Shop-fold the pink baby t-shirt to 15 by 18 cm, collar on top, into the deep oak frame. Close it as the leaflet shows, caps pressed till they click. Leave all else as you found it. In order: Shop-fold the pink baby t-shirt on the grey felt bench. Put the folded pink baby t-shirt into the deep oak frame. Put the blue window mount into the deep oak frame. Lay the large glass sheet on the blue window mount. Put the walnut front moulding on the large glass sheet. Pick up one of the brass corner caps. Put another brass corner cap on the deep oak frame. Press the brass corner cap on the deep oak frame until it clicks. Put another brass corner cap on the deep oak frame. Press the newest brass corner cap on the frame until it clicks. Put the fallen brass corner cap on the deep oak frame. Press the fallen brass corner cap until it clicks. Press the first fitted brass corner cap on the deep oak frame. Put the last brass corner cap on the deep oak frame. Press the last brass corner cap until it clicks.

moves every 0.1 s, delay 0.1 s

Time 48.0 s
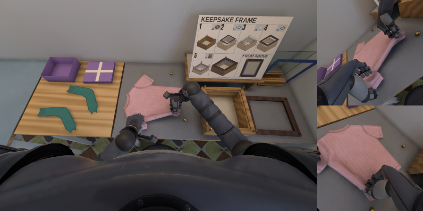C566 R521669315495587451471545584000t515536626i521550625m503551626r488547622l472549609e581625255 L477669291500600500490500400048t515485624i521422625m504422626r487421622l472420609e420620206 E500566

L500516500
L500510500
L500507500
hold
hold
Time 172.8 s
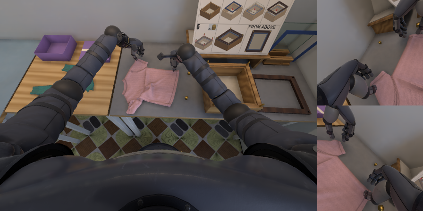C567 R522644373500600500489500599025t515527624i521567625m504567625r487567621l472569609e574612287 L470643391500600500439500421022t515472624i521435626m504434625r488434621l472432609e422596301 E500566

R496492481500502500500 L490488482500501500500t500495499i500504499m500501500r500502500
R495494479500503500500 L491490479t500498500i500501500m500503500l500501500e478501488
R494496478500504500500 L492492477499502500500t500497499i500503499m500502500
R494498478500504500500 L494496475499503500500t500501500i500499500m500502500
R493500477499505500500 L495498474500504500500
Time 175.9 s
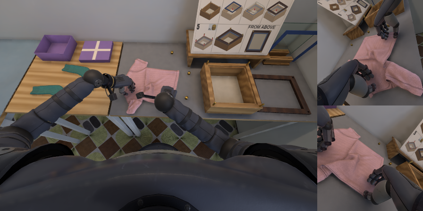C566 R508653324500600500523500597025t515527624i521567625m504567625r487567621l472569609e569627258 L460653336500600500422500438015t515468624i521438625m504438625r488437621l472435609e387602263 E500566

R500504499 L500501500r500503500l500503500
Lt500496499i500502499m500501499r500506500l500506500
Lt500494498i500503499m500502499
Ri500499501 Lt500494499
Lt500496499i500502500
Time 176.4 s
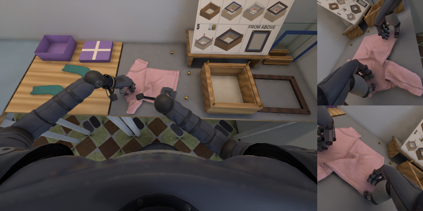C566 R508654323500600500523500597025t515527624i521567625m504567625r487567621l472569609e569627257 L460654336500600500421500438011t515465623i521440624m504439624r488442622l472440609e387602263 E500566

Rt499501500m500500501
Lm500501500
Lt500501500r500501500
Rt500504500i500494500m500496500r500497500l500496500 Lt500503501i500499500l500501500
Rt500505500i500493500m500494500r500496500l500495500 Lt500504502m500500501
Ri500493499r500496500l500495500 Lm500499501
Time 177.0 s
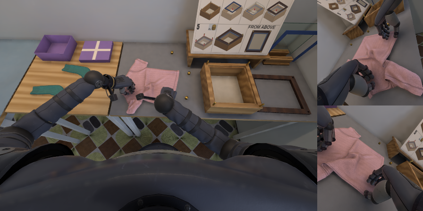C566 R508654323500600501523500597020t515529624i521564626m504565626r487565621l472567609e569627257 L460654336500600500422500438007t515463623i521441624m504440624r488444621l472442609e387602263 E500566

Rt500505500i500492499m500494500r500496500l500495500 Lt500502501i500499501
Rt500504500i500493500m500494500r500496500l500495500 Li500500501r500501500l501501500
Rt500504500m500494500r500496500l501495500 Lm500501500
Rt500505500i500494500m500494500r500496500l501495500 Lr500502500
Rt500505500i500493499m500494500r500496500l500495500 Ll500501500
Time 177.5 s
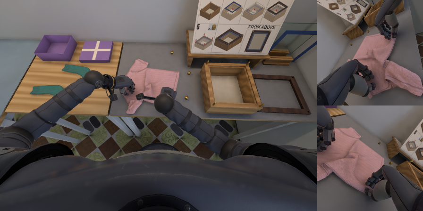C566 R508654323500600500523500597004t515535625i521554626m504555626r487559621l472559609e569627257 L460654336500600500422500438010t515465624i521441625m504440625r488445621l473443609e387602263 E500566

Rt500505500i500493498m500494500r500496500l500495500
Rt500506499m500494499r500496500l500495500
Rt500507499i500497499m500497499r500495500l500494500
Rt501510497i499495498m500497498r500492500
Rt502516495i499492497m501496498
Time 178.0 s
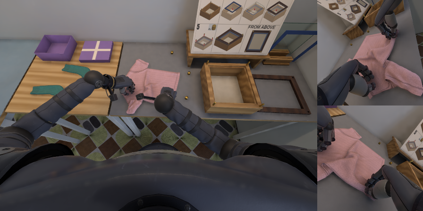C566 R508654323500600500523500597000t515537626i522551626m504550626r487552621l472551609e569627257 L460654336500600500422500438009t515465624i521441625m504441625r488446621l472444609e387602263 E500566

Rt502519493i498490496m501494497
hold
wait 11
R501499500 L499500500
R501498500 L497500501
R502496500 L496500501
